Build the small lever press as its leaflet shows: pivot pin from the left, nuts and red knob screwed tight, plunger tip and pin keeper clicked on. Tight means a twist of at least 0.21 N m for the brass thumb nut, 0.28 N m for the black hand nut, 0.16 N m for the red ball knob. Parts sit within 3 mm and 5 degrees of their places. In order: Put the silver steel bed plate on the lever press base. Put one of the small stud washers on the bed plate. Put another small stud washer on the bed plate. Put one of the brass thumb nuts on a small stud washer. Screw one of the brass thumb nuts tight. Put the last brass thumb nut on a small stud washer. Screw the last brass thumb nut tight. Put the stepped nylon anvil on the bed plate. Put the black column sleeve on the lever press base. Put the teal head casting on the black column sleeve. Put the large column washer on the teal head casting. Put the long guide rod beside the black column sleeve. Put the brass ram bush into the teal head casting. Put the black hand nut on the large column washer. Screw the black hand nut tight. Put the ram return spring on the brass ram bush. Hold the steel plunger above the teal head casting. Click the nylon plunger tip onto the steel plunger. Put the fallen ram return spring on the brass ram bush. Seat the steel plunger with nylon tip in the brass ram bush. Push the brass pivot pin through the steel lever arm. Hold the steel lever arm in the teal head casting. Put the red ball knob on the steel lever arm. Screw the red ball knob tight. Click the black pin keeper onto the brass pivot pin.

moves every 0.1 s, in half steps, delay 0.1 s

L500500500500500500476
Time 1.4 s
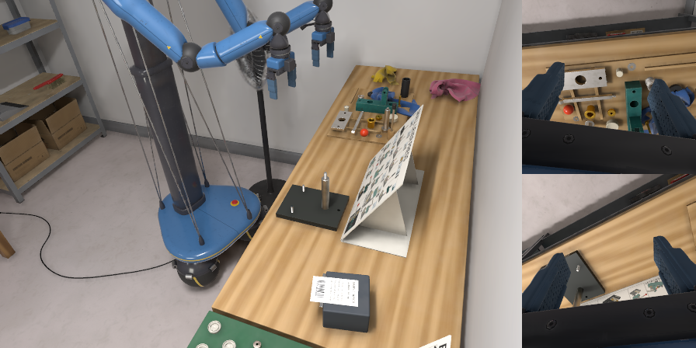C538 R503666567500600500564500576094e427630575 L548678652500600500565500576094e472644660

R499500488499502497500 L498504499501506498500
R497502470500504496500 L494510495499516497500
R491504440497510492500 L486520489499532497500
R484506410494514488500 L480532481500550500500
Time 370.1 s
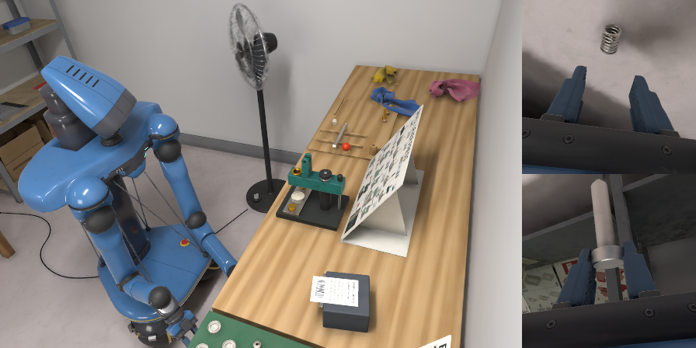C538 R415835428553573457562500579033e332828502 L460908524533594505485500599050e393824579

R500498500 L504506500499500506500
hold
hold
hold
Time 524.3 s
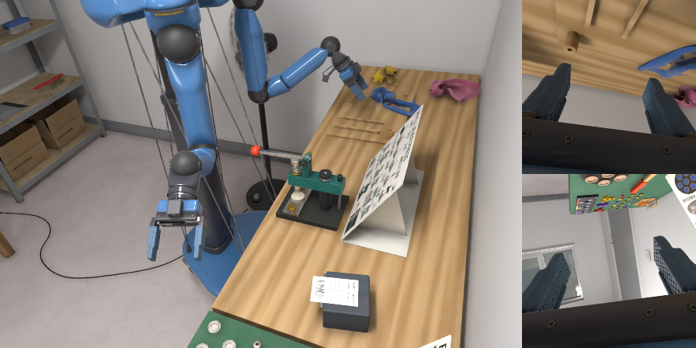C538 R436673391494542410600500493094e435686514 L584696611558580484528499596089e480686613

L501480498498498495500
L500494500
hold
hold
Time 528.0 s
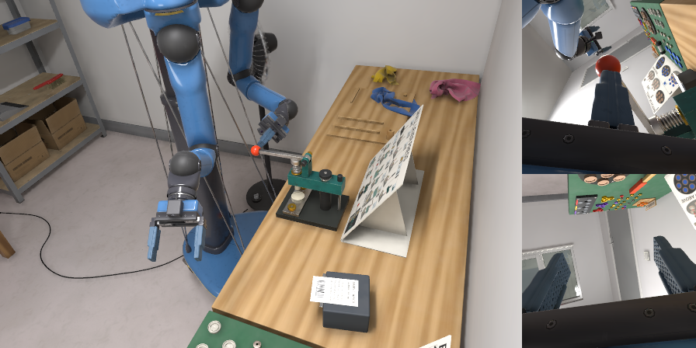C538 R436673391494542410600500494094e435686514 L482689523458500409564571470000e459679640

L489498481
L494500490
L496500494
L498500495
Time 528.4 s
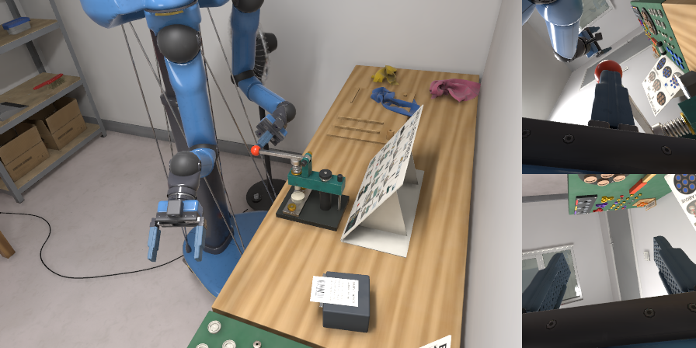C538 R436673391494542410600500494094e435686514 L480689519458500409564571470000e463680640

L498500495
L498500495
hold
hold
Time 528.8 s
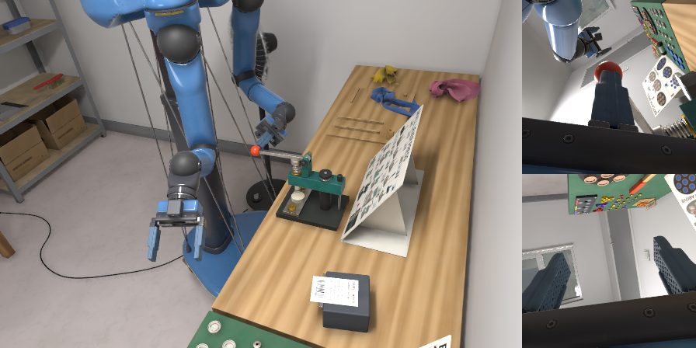C538 R436673391494542410600500494094e435686514 L480689518458500409564571471000e464681640

hold
hold
L499500497
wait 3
L506498512498498499540
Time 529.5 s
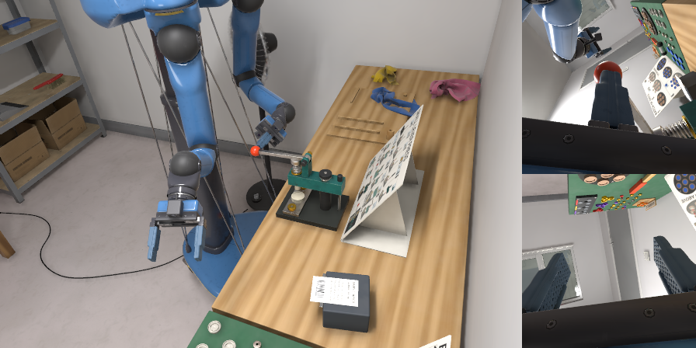C538 R436673391494542410600500494094e435686514 L479689517458500409564571471000e464681640

L512498526498498499540
L526498539500500500540
L538496550500500500540
L551492556500500500540
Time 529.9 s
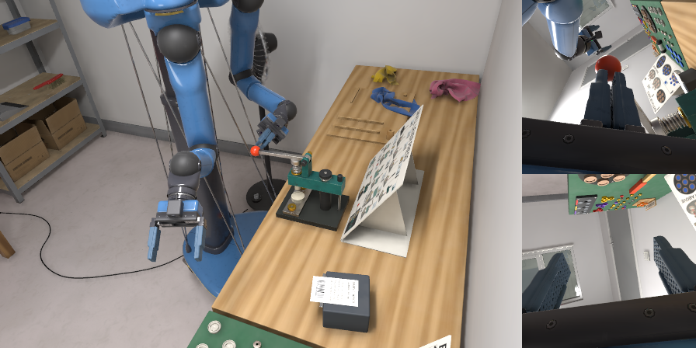C538 R436673391494542410600500494094e435686514 L482689523459500409564571471014e460680640

L563490557500500500540
R500500500 L568488557500500500540
L569488555500502500537
L569488555
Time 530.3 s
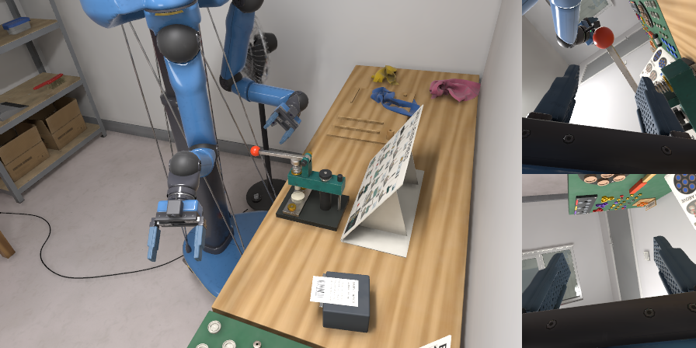C538 R436673391494542410600500494094e435686514 L495687536459500409565570471071e451680630

L567488555
L552490543
L536492531500500500500
L519496516
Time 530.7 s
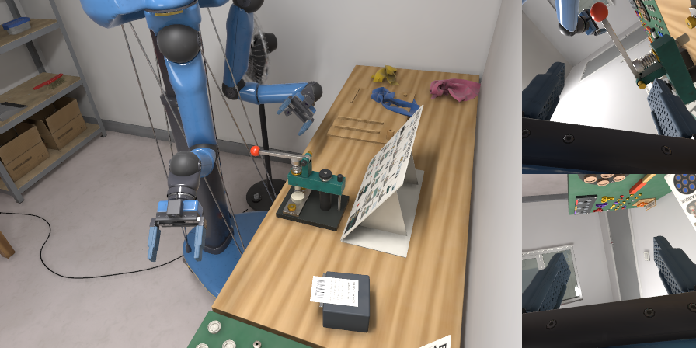C538 R436673391494542410600500494094e435686514 L509684547458500409565570470094e455682619

hold
hold
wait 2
L502500501
L503500499
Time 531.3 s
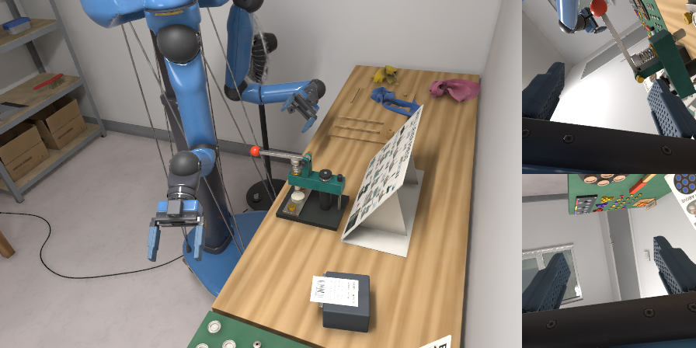C538 R436673391494542410600500494094e435686514 L511684549458500409565570470094e457683617

hold
hold
hold
hold
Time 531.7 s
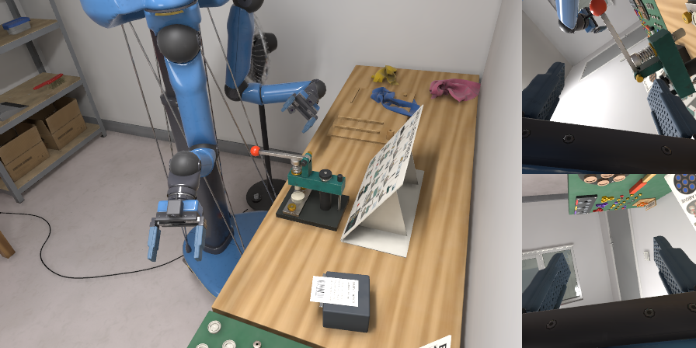C538 R436673391494542410600500494094e435686514 L511684549458500409565570470094e457683617

hold
hold
hold
hold
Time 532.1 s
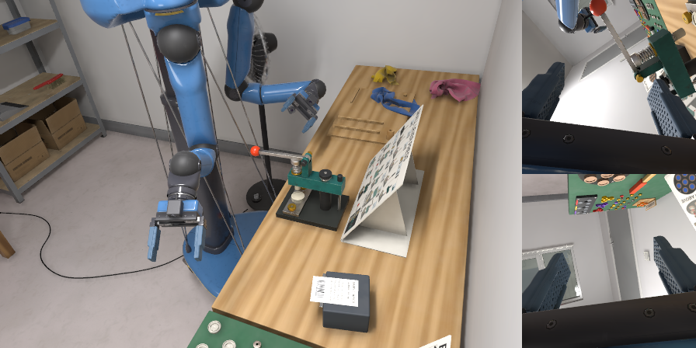C538 R436673391494542410600500494094e435686514 L511684549458500409565570470094e457683617

hold
hold
hold
hold
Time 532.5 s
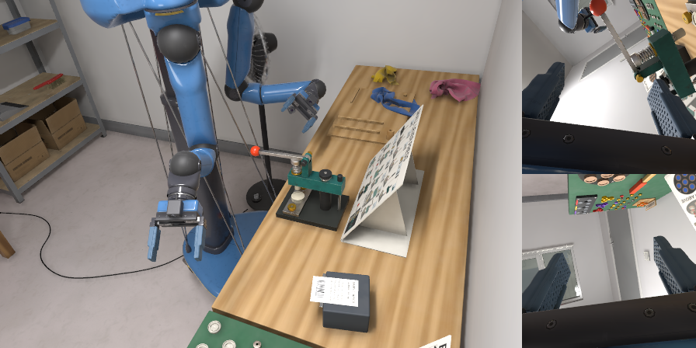C538 R436673391494542410600500494094e435686514 L511684549458500409565570470094e457683617

done
